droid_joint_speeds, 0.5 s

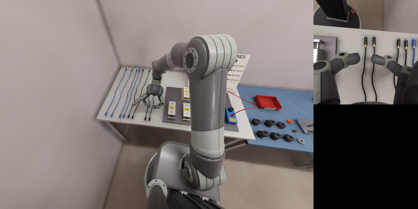R joints -23 32 9 102 -10 88 -98, 380 292 907, -56 6 -83, -6 99 12, 23, tips 0 -24 158, 30 125 157, 0 22 160, -30 122 159. Torso joints 691. Base. Head 13 57. Camera 9 173 1547, 53 12 -84, 22 -98 0

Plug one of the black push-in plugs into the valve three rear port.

[-0.04, 0.11, 0.02, -0.01, 0.04, -0.10, 0.03, 0.85, 0.000, 0.000, 0.000, 0.000, 0.000, 0.000, 0.000, 0.000, 0.000, 0.000, 0.000, 0.000, 0.000, 0.000, 0.000, 0.000, 0.00, 0.00]
